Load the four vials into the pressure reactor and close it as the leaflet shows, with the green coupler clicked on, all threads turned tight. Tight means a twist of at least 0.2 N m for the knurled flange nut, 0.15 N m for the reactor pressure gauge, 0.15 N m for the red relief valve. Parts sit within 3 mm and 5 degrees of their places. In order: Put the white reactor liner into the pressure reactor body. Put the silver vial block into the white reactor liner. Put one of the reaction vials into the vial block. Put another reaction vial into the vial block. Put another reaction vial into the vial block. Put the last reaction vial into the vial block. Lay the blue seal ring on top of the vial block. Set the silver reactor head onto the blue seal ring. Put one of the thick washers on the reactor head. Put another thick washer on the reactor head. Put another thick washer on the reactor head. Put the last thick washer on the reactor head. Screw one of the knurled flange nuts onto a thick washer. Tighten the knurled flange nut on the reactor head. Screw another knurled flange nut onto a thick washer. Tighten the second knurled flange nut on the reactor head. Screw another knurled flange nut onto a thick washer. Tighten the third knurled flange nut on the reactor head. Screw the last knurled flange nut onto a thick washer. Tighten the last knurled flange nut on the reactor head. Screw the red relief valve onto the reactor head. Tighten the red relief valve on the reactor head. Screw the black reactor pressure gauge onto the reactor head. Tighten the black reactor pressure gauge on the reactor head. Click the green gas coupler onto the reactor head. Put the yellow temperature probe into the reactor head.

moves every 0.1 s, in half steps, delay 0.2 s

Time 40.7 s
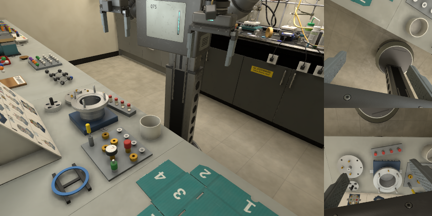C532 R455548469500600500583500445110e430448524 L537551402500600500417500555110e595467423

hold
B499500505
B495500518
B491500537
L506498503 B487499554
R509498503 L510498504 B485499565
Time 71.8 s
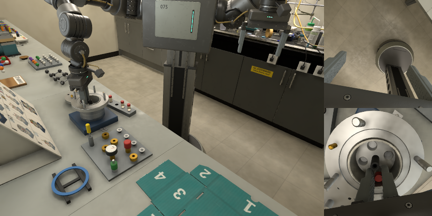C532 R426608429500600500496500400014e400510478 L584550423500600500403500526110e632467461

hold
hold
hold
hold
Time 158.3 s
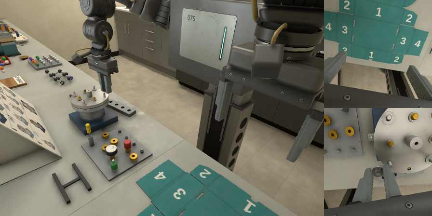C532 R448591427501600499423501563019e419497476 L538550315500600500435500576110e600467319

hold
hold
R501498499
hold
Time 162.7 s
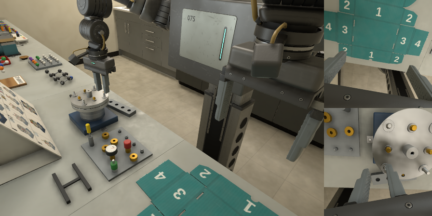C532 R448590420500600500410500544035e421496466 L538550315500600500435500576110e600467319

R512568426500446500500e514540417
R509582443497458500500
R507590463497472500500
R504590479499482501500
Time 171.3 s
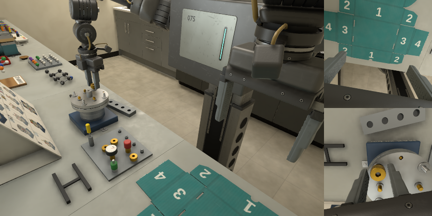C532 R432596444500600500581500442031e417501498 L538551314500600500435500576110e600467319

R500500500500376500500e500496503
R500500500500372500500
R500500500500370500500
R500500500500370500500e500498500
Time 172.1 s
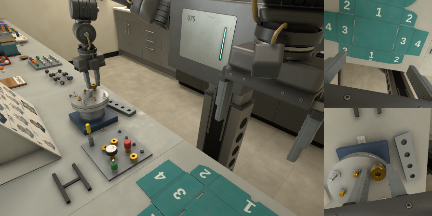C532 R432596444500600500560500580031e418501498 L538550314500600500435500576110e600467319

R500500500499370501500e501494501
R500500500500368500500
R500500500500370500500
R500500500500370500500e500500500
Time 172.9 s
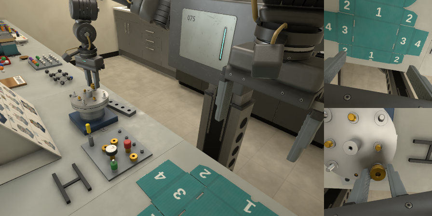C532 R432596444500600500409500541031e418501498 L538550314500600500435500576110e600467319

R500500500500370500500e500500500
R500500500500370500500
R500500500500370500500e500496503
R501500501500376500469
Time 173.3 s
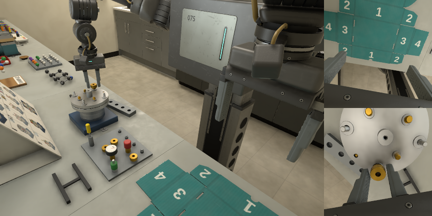C532 R432596444500600500411500455031e418501498 L538551314500600500435500576110e600467319

R500500500500420500500
R500500500500466500500
hold
R500500500500508500500
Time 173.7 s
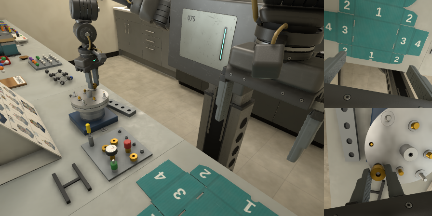C532 R432596444500600500461500408024e418501498 L538550314500600500435500576110e600467319

R500500500500550500500e500494503
R500500500500596500500
R500500500500624500500
R499500501500630500500e500500503
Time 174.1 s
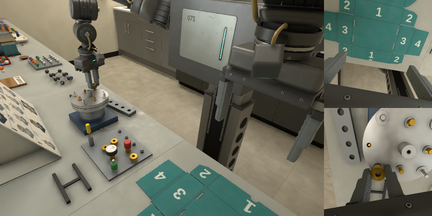C532 R432596444500600500443500418024e418501498 L538550314500600500435500576110e600467319

R500500503500632500500
R501500501500630500500
R501500501500630500500e500500500
R501500501500632500500
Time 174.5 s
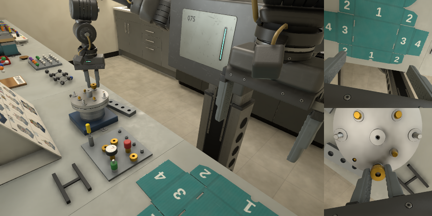C532 R432596444500600500400500504024e418501498 L538551314500600500435500576110e600467319

R501500501500632500500e500498500
R501500501500632500500
R501500501500630500500e500498500
R501500501500630500500
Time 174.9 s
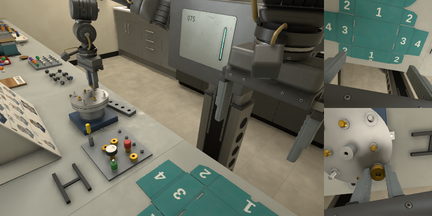C532 R432596444500600500441500581024e418501498 L538550314500600500435500576110e600467319

R501500501500630500500
R501500501500630500500e500500503
R501500501500630500500
R501500501500628500500
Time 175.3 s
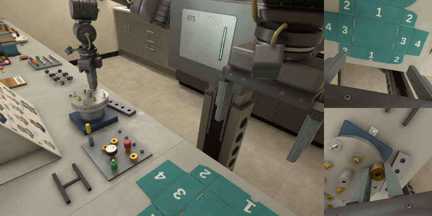C532 R432596444500600500516500599024e417501498 L538551314500600500435500576110e600467319

R501500501500630500500e500500500
R500500500500630500500
R500500500500630500500
R500500500500630500500e500500500
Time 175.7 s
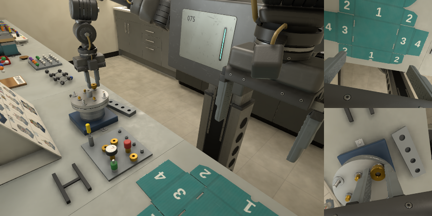C532 R432596444500600500587500550024e418502498 L538550314500600500435500576110e600467319

R500500500500628500500
R500500500500622500500
R500500500500582500500e500500500
hold
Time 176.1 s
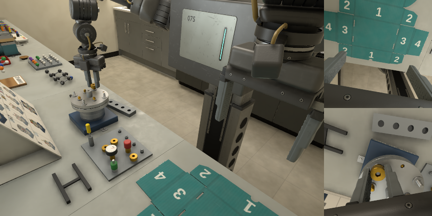C532 R432596444500600500589500455024e417502498 L538551314500600500435500576110e600467319

R500500500500506500500
hold
hold
R500500500500500500510
R500500500500500500507
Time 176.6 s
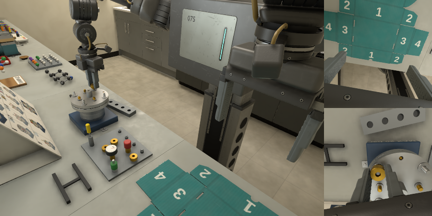C532 R432596444500600500581500442024e418502498 L538550314500600500435500576110e600467319

hold
hold
R500500500500474500500
R500500500500426500500
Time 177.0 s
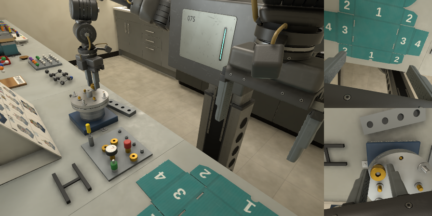C532 R432596444500600500581500442031e418502498 L538550314500600500435500576110e600467319

R500500500500386500500e500498500
R500500500500372500500
R500500500500370500500e501494499
R500500500500372500500
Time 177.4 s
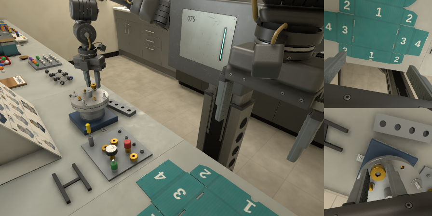C532 R432596444500600500600500492031e417502498 L538550314500600500435500576110e600467319

R500500500500370500500
R501500501500370500500e500498500
R500500500500370500500
R500498500499370501500
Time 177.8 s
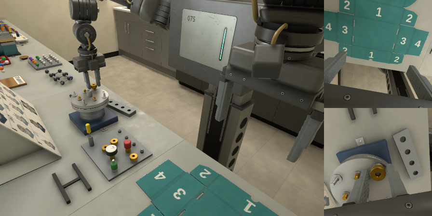C532 R432596444500600500569500573031e417502498 L538551314500600500435500576110e600467319

R500500500500372500500e499496504
R500500500500372500500
R500500500500370500500
R501500501500368500500e500498503
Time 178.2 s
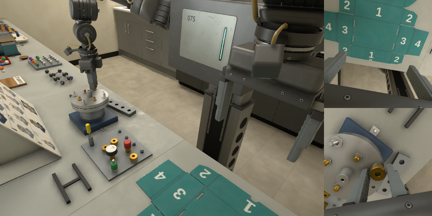C532 R432596444500600500487500599031e418501498 L538550314500600500435500576110e600467319

R500500500500370500500
R500500500500372500500
R500500500500372500500e500498500
R500500500499370499500
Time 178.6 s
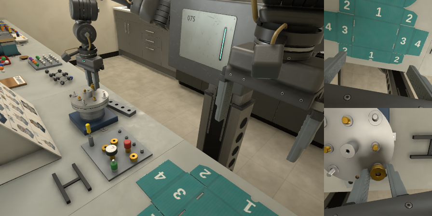C532 R432596444500600500409500541031e417501497 L538550314500600500435500576110e600467319

R500498500499370499500
R501500501500370500500e500496503
R500500500499370501500
R500500500500370500500
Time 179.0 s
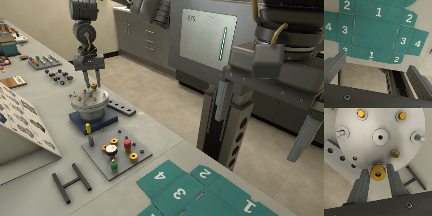C532 R432596444500600500406500465031e417501498 L538550314500600500435500576110e600467319

R500500500500396500469e500498500
R500500500500444500500
hold
hold
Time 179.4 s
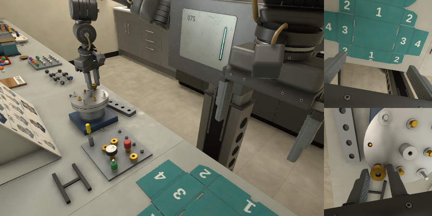C532 R432596444500600500459500409031e418501498 L538550314500600500435500576110e600467319

hold
hold
R501500501500528500500
R501500501500574500500
R501500501500612500500e501500499
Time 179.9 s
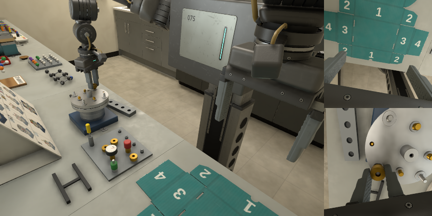C532 R432596444500600500456500410024e418500498 L538550314500600500435500576110e600467319

R500500500500628500500
R500500500500630500500
R500500500500628500500e500500500
R500500500500630500500
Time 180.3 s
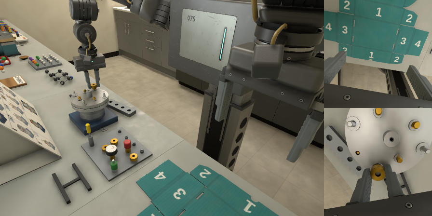C532 R432596444500600500404500471024e418501498 L538551314500600500435500576110e600467319

R500500500500630500500
R500500500500630500500e499500501
R500500500500632500500
R500500500500630500500
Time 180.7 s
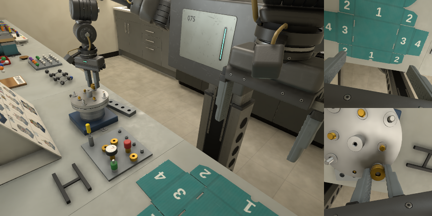C532 R432596444500600500418500557024e418501498 L538550314500600500435500576110e600467319

R500500500500630500500e499500504
R500500500500630500500
R500500500500630500500e500498500
R500500500499630499500
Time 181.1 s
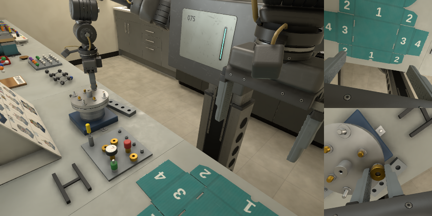C532 R432596444500600500493500600024e417501498 L538551314500600500435500576110e600467319

R500500500499630499500e501498501
R500500500500630500500
R500500500500630500500
R500500500500630500500e499502504
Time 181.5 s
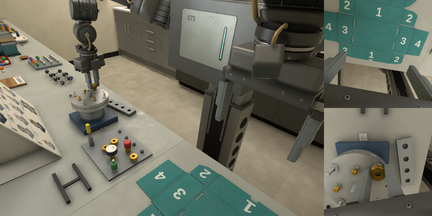C532 R432596444500600500565500576024e417501498 L538550314500600500435500576110e600467319

R500500500500630500500
R501500501500630500500e500498503
R501500501500630500500
R501500501500604500510
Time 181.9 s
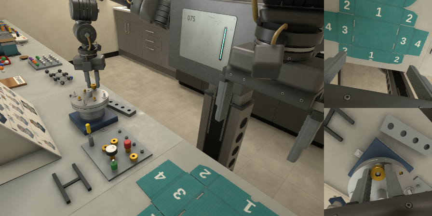C532 R432596444500600500599500486024e417502498 L538551314500600500435500576110e600467319

R501500501500556500507
R500500500500518500500
R500500500
R500500500500472500500e501494499
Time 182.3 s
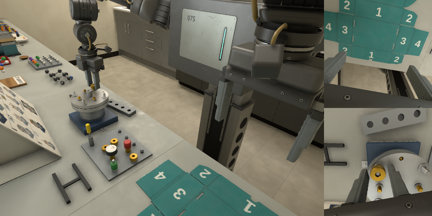C532 R432596444500600500581500442031e417502498 L538550314500600500435500576110e600467319

R500500500500424500500
R500500500500386500500
R500500500500374500500e500496503
R500500500500370500500
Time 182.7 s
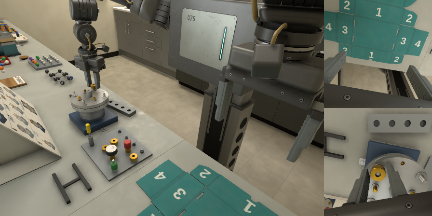C532 R432596444500600500598500481031e417502498 L538550314500600500435500576110e600467319

R500500500500370500500
R500500500500370500500e500498500
R500500500500370500500
R500498500500370500500
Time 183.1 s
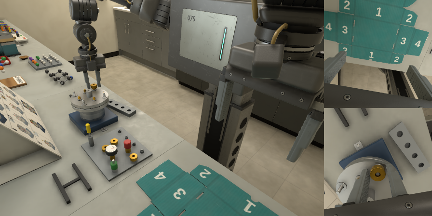C532 R432597444500600500583500556031e417502498 L538551314500600500435500576110e600467319

R501498501500370500500e500498503
R500500500499372501500
R500500500499370501500e501496501
R500500500500372500500
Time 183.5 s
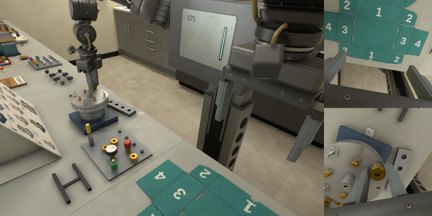C532 R432596444500600500508500600031e417502498 L538551314500600500435500576110e600467319

R500500500500370500500
R500500500500370500500e500498500
R500500500500370500500
R500498500500370500500
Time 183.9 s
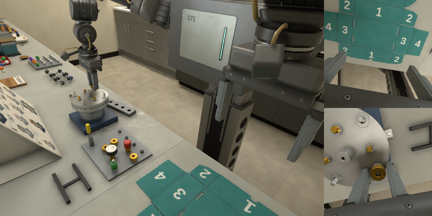C532 R432597444500600500427500569031e417502498 L538550314500600500435500576110e600467319

R501500501500370500500e500498503
R500500500500370500500
R500500500500372500500e501494499
R500500500500370500500
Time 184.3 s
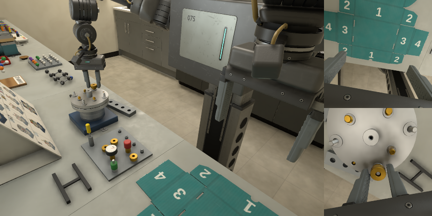C532 R432596444500600500403500475031e418501497 L538551314500600500435500576110e600467319

R500500500500370500500
R500500500500370500500e500498500
R499500501500370500500
R500498500500396500500
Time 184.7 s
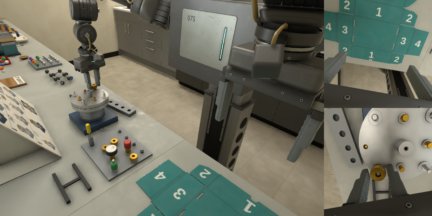C532 R432597444500600500458500409031e418501497 L538550314500600500435500576110e600467319

R501500501500444500500
hold
R500500500
hold
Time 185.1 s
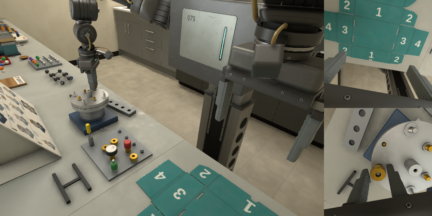C532 R432596445500600500505500400031e418501498 L538550314500600500435500576110e600467319

R500500500500500500469
hold
hold
hold
R500500500500510500500
